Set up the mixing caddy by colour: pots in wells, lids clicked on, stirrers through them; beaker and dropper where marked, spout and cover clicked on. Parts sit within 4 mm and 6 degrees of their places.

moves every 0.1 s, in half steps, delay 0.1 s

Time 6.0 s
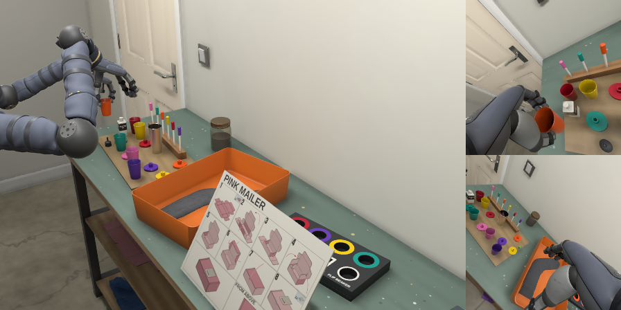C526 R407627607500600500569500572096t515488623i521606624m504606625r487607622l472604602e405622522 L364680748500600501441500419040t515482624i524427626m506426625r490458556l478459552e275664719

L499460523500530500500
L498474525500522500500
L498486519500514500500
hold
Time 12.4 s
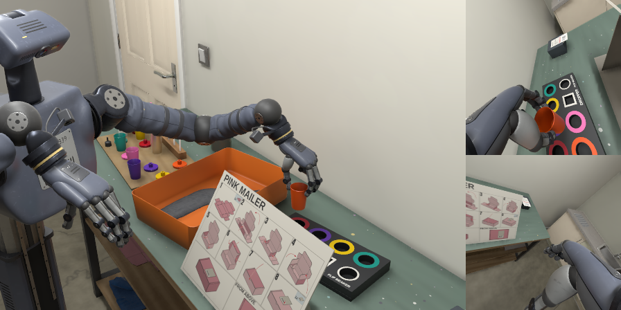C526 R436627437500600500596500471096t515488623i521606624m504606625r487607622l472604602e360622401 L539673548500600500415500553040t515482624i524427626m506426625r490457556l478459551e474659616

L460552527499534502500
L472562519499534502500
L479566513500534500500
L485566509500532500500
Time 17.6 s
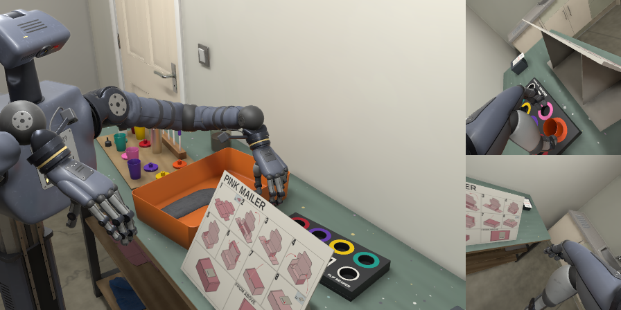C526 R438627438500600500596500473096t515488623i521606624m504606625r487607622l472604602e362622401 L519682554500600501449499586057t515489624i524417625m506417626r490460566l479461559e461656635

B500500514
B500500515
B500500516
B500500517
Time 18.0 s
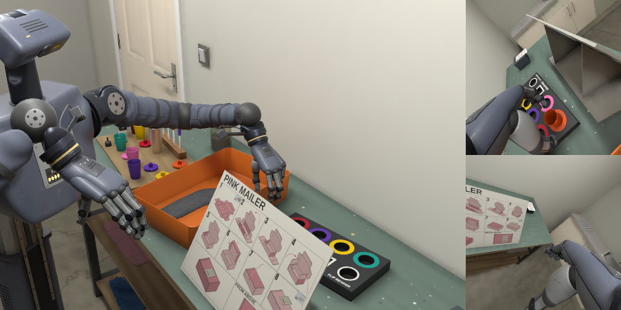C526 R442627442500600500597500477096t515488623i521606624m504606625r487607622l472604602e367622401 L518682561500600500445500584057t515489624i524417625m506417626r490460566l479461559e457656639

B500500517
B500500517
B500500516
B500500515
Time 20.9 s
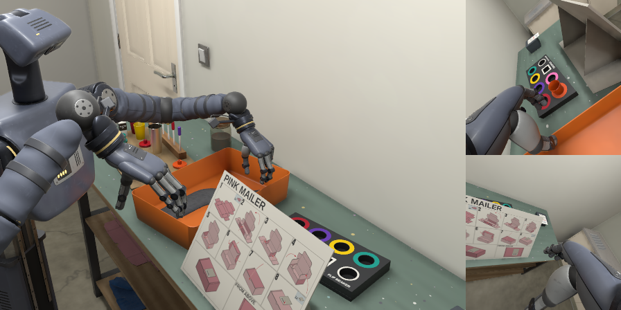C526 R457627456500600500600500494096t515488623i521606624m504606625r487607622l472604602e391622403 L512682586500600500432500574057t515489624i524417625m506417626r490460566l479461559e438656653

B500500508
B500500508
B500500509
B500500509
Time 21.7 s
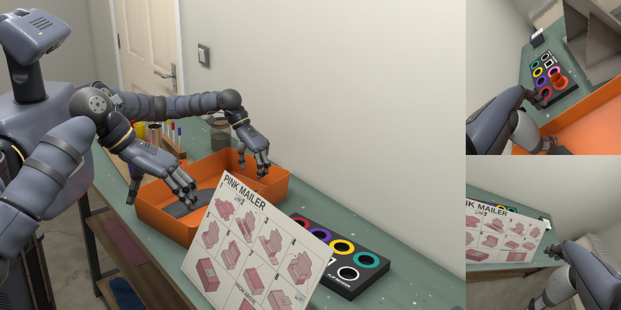C526 R462627461500600500600500499096t515488623i521606624m504606625r487607622l472604602e398622405 L510682594500600500428500570057t515489624i524417625m506417626r490460566l479461559e432656657

B500500509
B500500509
B500500508
B500500508
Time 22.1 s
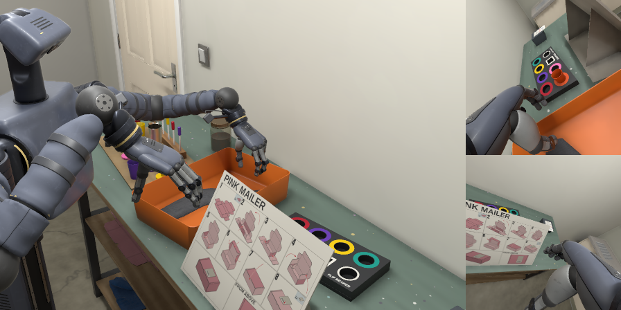C526 R464627464500600500600500502096t515488623i521606624m504606625r487607622l472604602e402622406 L508682598500600500427500568057t515489624i524417625m506417626r490460566l479461559e429656659

B500500508
B500500508
B500500507
B500500507
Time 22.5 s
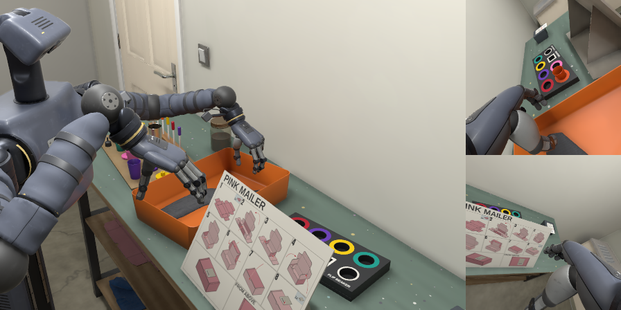C526 R466627466500600500600500504096t515488623i521606624m504606625r487607622l472604602e405622407 L507682601500600500425500566057t515489624i524417625m506417626r490460566l479461559e426656660

B500500506
B500500506
B500500506
B500500505
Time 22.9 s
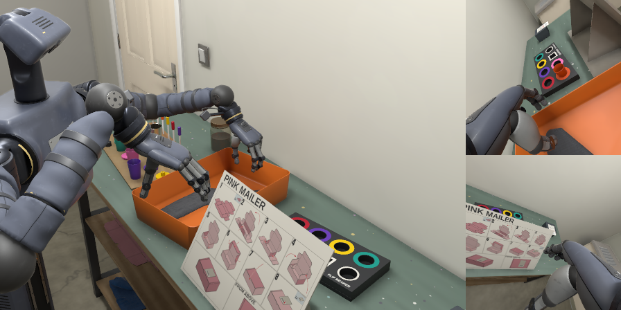C526 R467627468500600500600500506096t515488623i521606624m504606625r487607622l472604602e408622408 L505682604500600500424500565057t515489624i524417625m506417626r490460566l479461559e424656661

B500500504
B500500504
B500500504
B500500503
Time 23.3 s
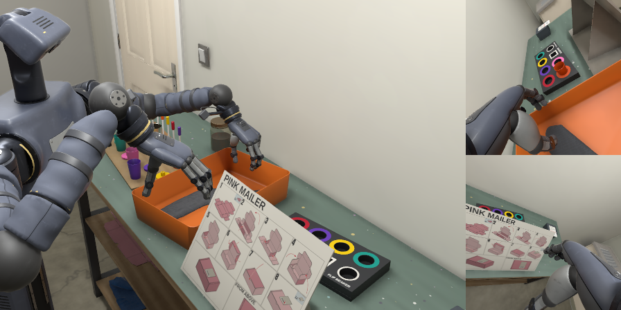C526 R468627469500600500600500507096t515488623i521606624m504606625r487607622l472604602e410622408 L504682606500600500423500564057t515489624i524417625m506417626r490460566l479461559e422656662

B500500502
B500500502
hold
hold
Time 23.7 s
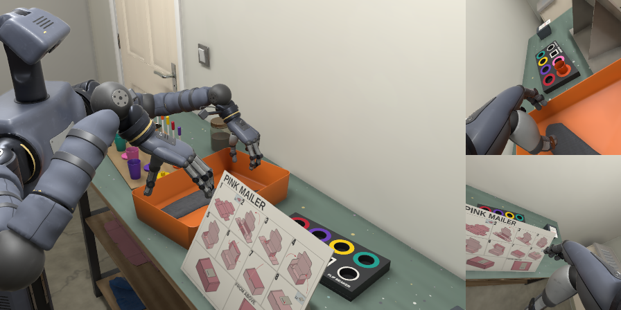C526 R469627470500600500600500508096t515488623i521606624m504606625r487607622l472604602e411622409 L504682607500600500422500563057t515489624i524417625m506417626r490460566l479461559e421656663

B500500501
B500500503
B500500505
B500500508
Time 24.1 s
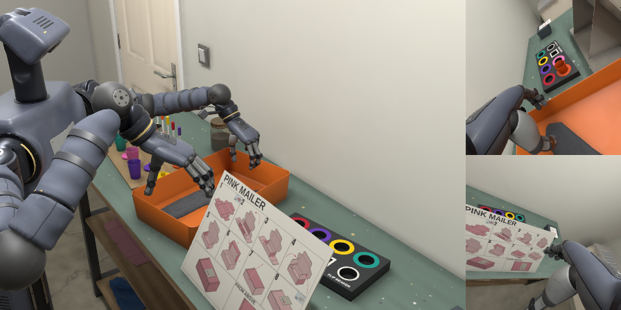C526 R469627471500600500600500509096t515488623i521606624m504606625r487607622l472604602e411622409 L504682608500600500422499563057t515489624i524417625m506417626r490460566l479461559e421656663

B500500511
B500500513
B500500514
B500500515
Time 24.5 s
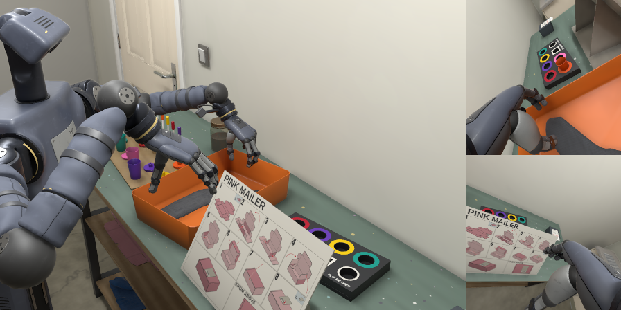C526 R471627474500600500599500512096t515488623i521606624m504606625r487607622l472604602e415622410 L502682612500600500420499560057t515489624i524417625m506417626r490460566l479461559e417656664

B500500516
B500500517
B500500517
B500500516
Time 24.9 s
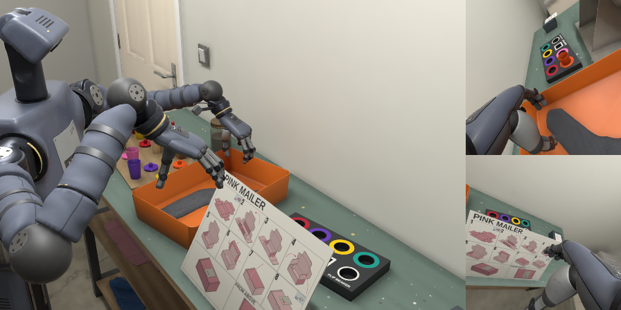C526 R474627479500600500599500516096t515488623i521606624m504606625r487607622l472604602e421622413 L498682618500600500417500556057t515489624i524417625m506417626r490460566l479461559e411656667

B500500515
B500500514
B500500513
B500500511
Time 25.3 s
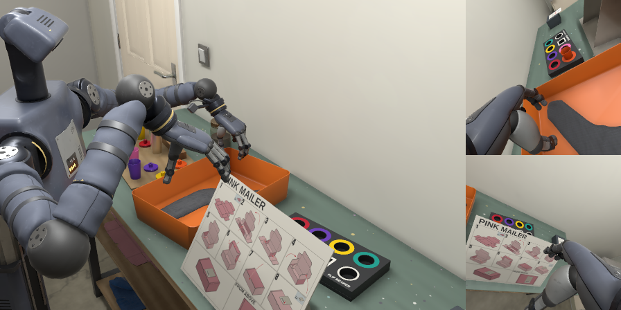C526 R477627484500600500598500521096t515488623i521606624m504606625r487607622l472604602e427622416 L494682625500600500415500552057t515489624i524417625m506417626r490460566l479461559e405656669

B500500509
B500500506
B500500503
B500500503
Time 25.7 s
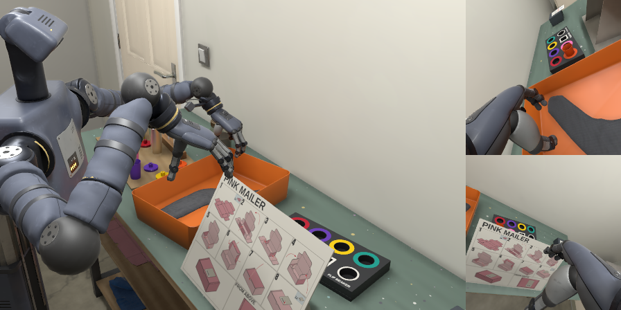C526 R478627488500600500597500524096t515488623i521606624m504606625r487607622l472604602e431622417 L492682628500600500413500550057t515489624i524417625m506417626r490460566l479461559e401656670

B500500509
B500500521
B500500535
R500500504 L498502504 B500500547
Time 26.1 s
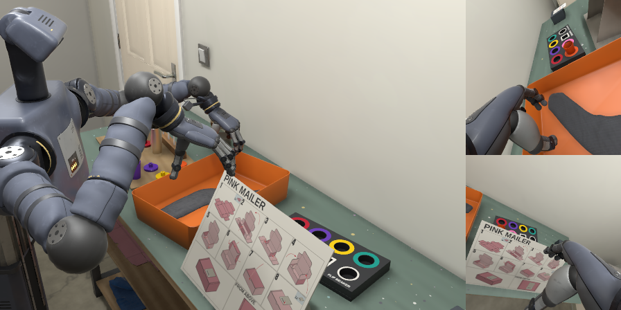C526 R480627491500600500596500527096t515488623i521606624m504606625r487607622l472604602e435622420 L489682632500600501412499547057t515489624i524417625m506417626r490460566l479461559e397656671

R499498506 L498502506 B500500556
B500500564
R499500502 B500500570
B500500574
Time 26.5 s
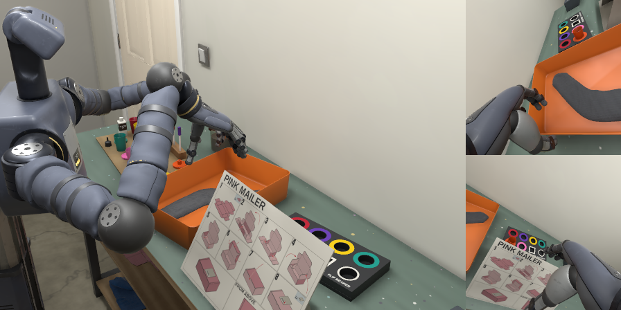C526 R486627511500600500591500542096t515488623i521606624m504606625r487607622l472604602e454622433 L472683652500600500405499532057t515489624i524417625m506417626r490460566l479461559e375655675

B500500576
L497500501 B500500575
B500500572
B500500567
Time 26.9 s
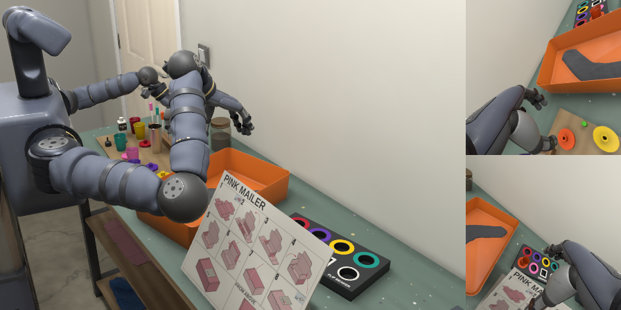C526 R490627539500600500579500562096t515488623i521606624m504606625r487607622l472604602e476622456 L444683673500600500400500510057t515489624i524417625m506417626r490460566l479461559e344655674

L501498498 B500500560
B500500551
B500500540
R502500496 L503500497 B500500528
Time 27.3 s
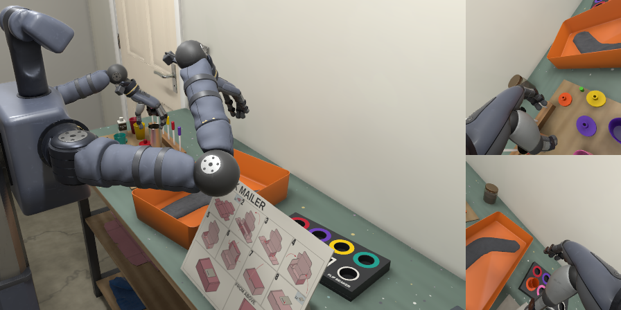C526 R487627563500600500566500575096t515488623i521606624m504606625r487607622l472604602e489622478 L417683685500600500400500491057t515489624i524417625m506417626r490460566l479461559e319655667

B500500515
R502500494 L503498497
R502500496
hold
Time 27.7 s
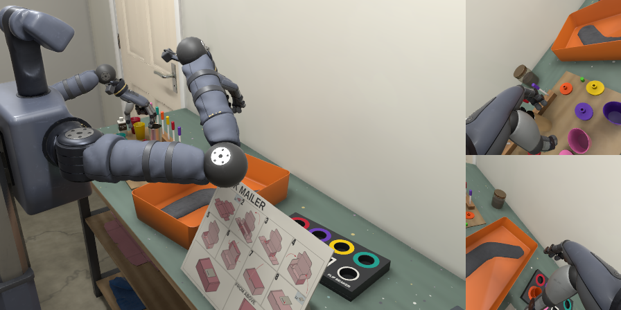C526 R486627569500600500562500579096t515488623i521606624m504606625r487607622l472604602e492622485 L410683688500600500401500486057t515489624i524417625m506417626r490460566l479461559e313656665

hold
hold
L497500477500502500500
L493502449500504500500
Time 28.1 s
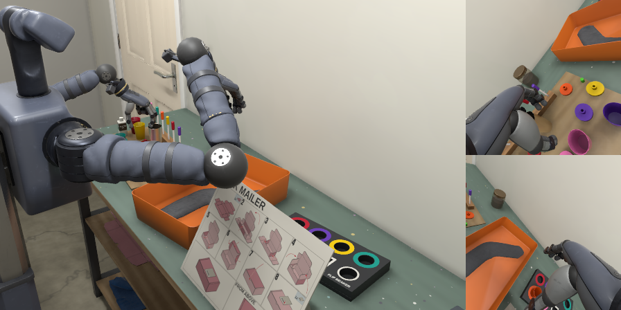C526 R486627569500600500562500579096t515488623i521606624m504606625r487607622l472604602e492622484 L410682688500600500401500486057t515489624i524417625m506417626r490460566l479461559e313656665

L491506424500506500500
L489512408500508500500
L489524404500510500500
L490536411498510499500
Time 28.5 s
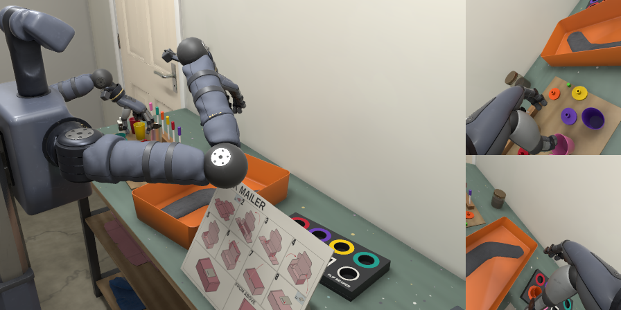C526 R486627569500600500562500579096t515488623i521606624m504606625r487607622l472604602e492622484 L408684673499600500400500490057t515489624i524417625m506417626r490460566l479461559e308654663

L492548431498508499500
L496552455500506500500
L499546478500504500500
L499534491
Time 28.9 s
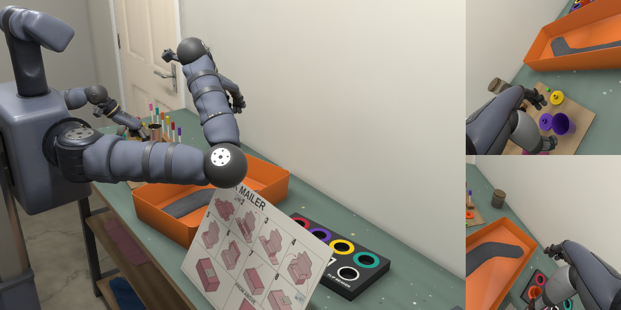C526 R486627569500600500562500579096t515488623i521606624m504606625r487607622l472604602e492622485 L407693658500600500400500496057t515489624i524417625m506417626r490460566l479461559e304657659

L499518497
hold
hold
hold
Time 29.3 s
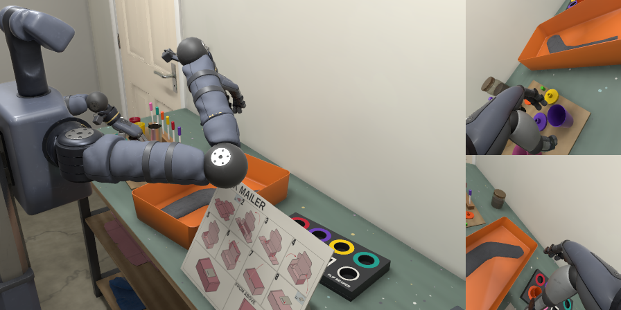C526 R486627569500600500562500579096t515488623i521606624m504606625r487607622l472604602e492622485 L407698656500600500400500497057t515489624i524417625m506417626r490460566l479461559e303659658

L511502485500508500500
L519510471500516500500
L518524473500518500500
L512536481500518500500t500496500i500505500m500505500
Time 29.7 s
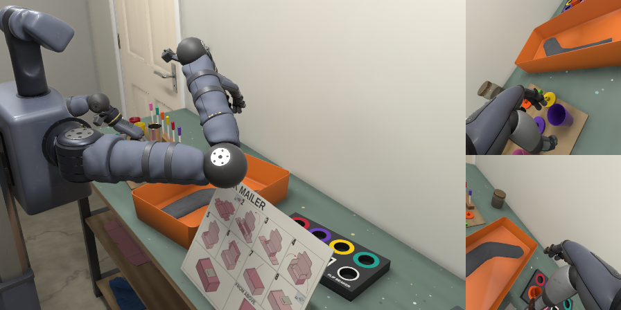C526 R486627569500600500562500579096t515488623i521606624m504606625r487607622l472604602e492622485 L409699653500600500400500503057t515489624i524417625m506417626r490460566l479461559e306661658

L507536490500516500500t500495500
L502528494500512500500t500495500i500505500m500505500
L499514497t500496500i500505500m500506500
Lt500496500i500505500m500506500
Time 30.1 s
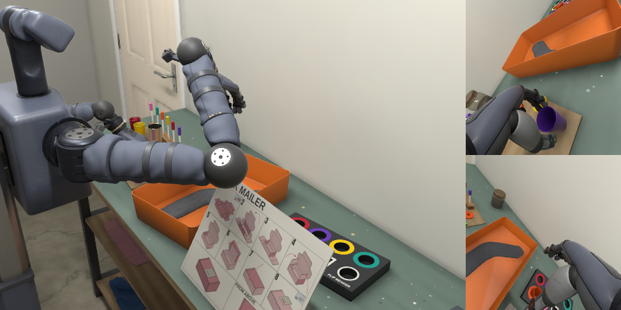C526 R486627569500600500562500579096t515488623i521606624m504606625r487607622l472604602e492622485 L410706651500600500401500515048t515485624i524422625m506422626r490460566l479461559e308665657

L500500500t500496500i500505500m500506500
Lt500501500i500505500m500506499
Lt500497500i499500500m500502499
Lt501492499i499501500m500503499r500500498l500500499
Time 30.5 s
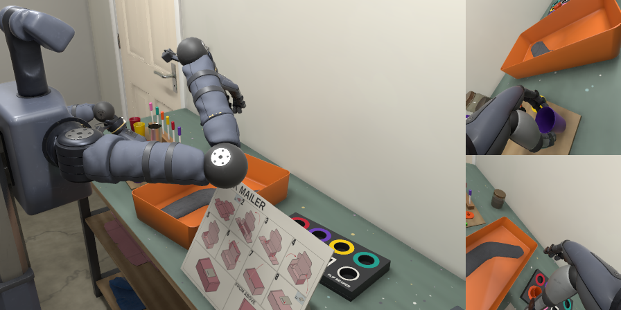C526 R486627569500600500562500579096t515488623i521606624m504606625r487607622l472604602e492622485 L410707650500600500401500515042t515484625i524426625m506428626r490460566l479461559e308665657

Lt501486498i499502500m500503499r500500497l500500497
Li500504499m500505498
Lt500487498i500507499m500507498r500500497
Lt500488498r500500497l501499498
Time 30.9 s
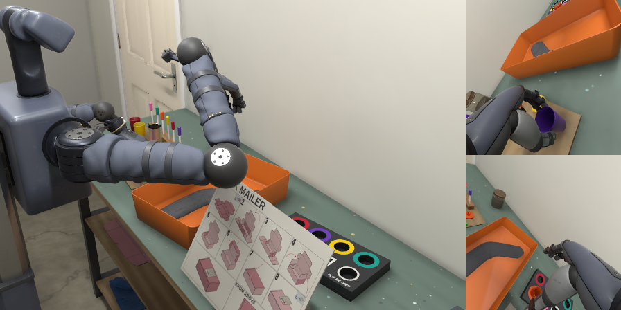C526 R486627569500600500562500579096t515488623i521606624m504606625r487607622l472604602e492622484 L410707650500600500401500515040t515482624i524425626m506427626r490460563l479461557e308665657

L500496500l501499498
L500478500r500500497l501499498
L501456503l500500498
L505432509500498500500r500499497l500500498
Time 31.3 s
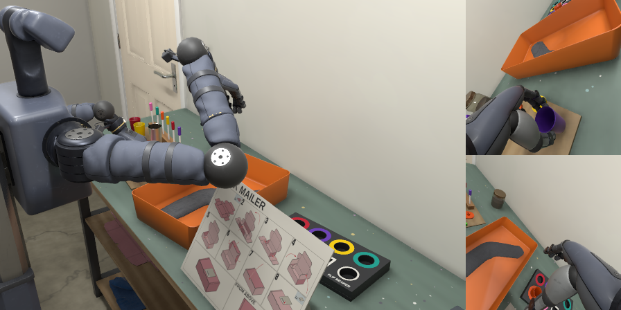C526 R486627569500600500562500579096t515488623i521606624m504606625r487607622l472604602e492622485 L410705650500600500401500515040t515482624i524426625m507428625r490460560l479460555e308664658

L511418515498496499500
L520414528t501488498r500499498l500499498
L530420541500496500500
L539434556
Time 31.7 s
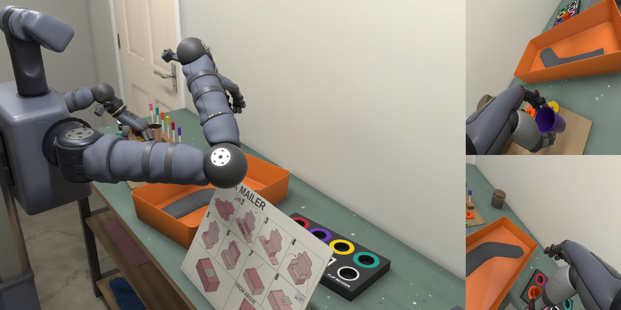C526 R486627569500600500562500579096t515488623i521606624m504606625r487607622l472604602e492622485 L413688654500600500401500513040t515482624i524426625m507428625r490459558l479459552e312660662

L545448567500496500500r500499499l500499499
L550462571500496500500
L548474571500496500500
L543486562i499506499r499498499
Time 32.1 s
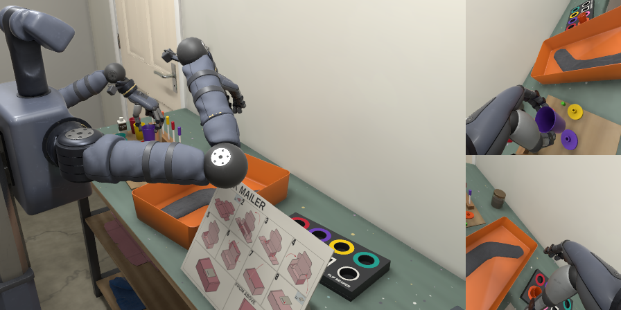C526 R486627569500600500562500579096t515488623i521606624m504606625r487607622l472604602e492622485 L422677668500600500401500510040t515482624i524426625m507428625r490458556l478458551e326660667

L534494552
L525496537503498499500
L517498527
L510500513
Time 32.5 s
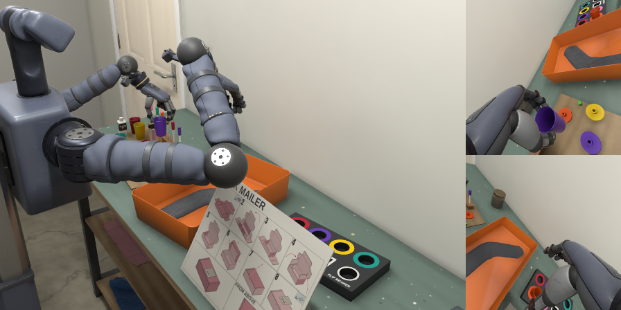C526 R486627569500600500562500579096t515488623i521606624m504606625r487607622l472604602e492622485 L430674680500600500400500509040t515482624i524426625m507428625r490457556l478458551e337660669

L503500503500500500500
hold
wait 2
B500500499
B500500497
